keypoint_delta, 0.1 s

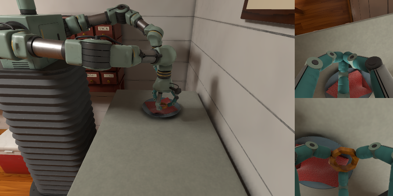R 73 410 687, 0 100 0, -99 0 -11, 45, tips 0 -32 133, 26 15 133, -26 14 133. L 87 360 1009, 18 98 12, 94 -21 26, 0, tips 0 6 146, 6 -5 147, -7 -5 147. Camera 500, 0 47 88, 100 -1 0

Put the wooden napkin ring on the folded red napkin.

R502498565484501504515501495t500503499i494498498m505497498 L500500500t500496498i496503498m505503497
